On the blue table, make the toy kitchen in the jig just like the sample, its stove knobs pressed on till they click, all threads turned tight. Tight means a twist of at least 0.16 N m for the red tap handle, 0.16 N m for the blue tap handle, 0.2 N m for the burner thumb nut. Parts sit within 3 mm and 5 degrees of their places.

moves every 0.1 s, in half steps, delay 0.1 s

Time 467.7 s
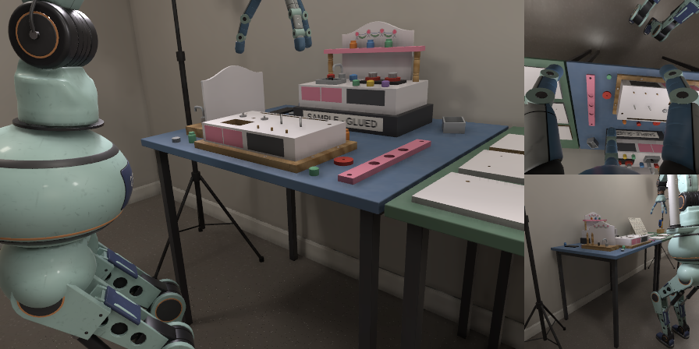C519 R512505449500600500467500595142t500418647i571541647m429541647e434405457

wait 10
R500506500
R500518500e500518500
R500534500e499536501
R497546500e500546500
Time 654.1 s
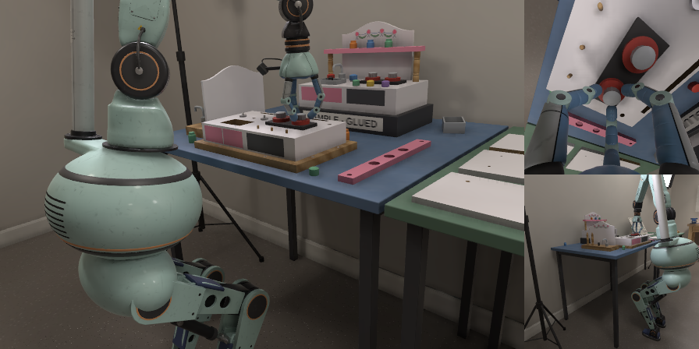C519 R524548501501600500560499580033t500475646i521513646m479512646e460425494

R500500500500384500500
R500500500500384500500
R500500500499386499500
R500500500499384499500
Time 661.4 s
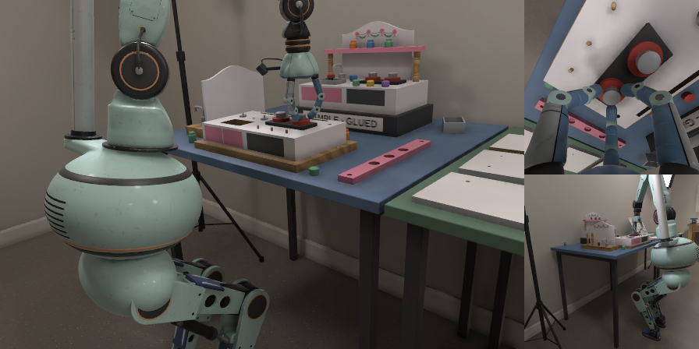C519 R524548501500600501549499587033t500476646i521512646m479512647e460425494

R500500500500392500500
R500500500499392501500
R500500500499394499500
R500500500499392499500
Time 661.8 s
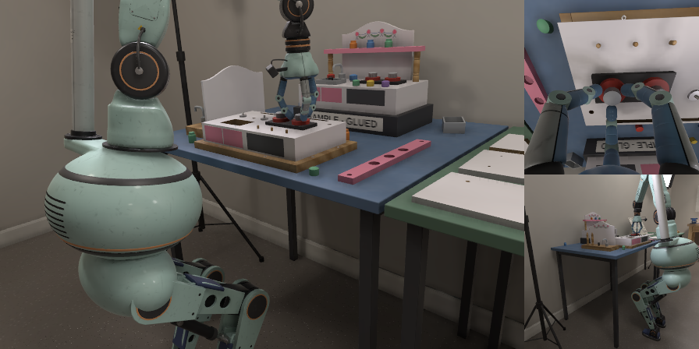C519 R524548501500600500470500595033t500476646i521512646m479512647e461425495

R500500500499390499500
R500500500500394500500
R500500500500410500500
R500500500499432499500
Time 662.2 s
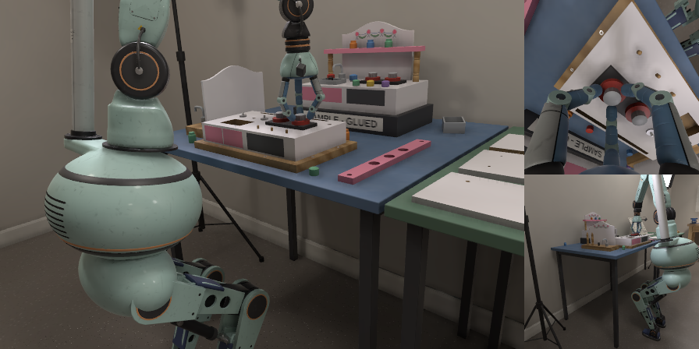C519 R524548501500600500410500543033t500476646i521512646m479512647e461425494

R500500500499462499500
hold
hold
R500500500500506500500t500504500i496498500m504498500
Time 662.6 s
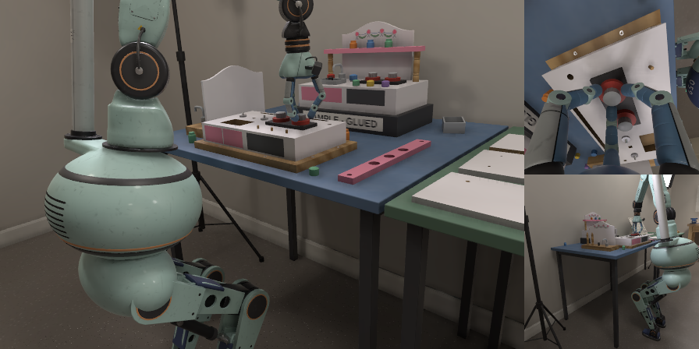C519 R524548501501600500401501512033t500476646i521512646m479512647e460425495

R500500500500514500500
R500500500500532500500t500504500i496498500m504497500
R500500500501552501500t500504500i496498500m504497500
R500500500501576501500t500504501i496498500m500499500
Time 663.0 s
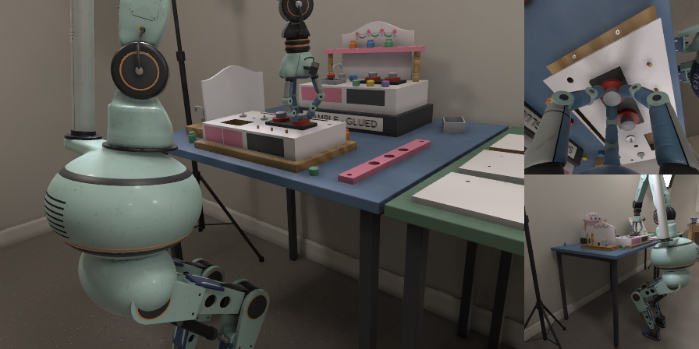C519 R524548501501600500403501525026t500479646i518510647m482511647e460425495

R500500500500598500500t500504499i493497497m507496497
R500500500500608500500t500514493i480489488m521488488
R500500500501610501500t500524485i469483476m532482476
R500500500501610501500t500527482i466482472m534480472
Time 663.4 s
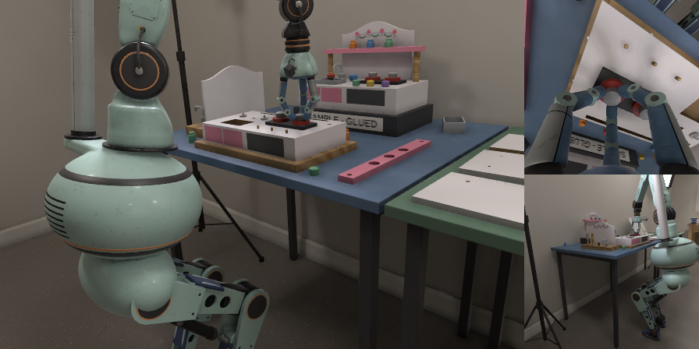C519 R524548501501600500441500581021t500482647i517509646m484510647e460425495

R500498500500610500500t500526483i466482473m533480473
R500498500500610500500t500525484m532480474
R500498500500612500500i466483474
R500498500500612500500
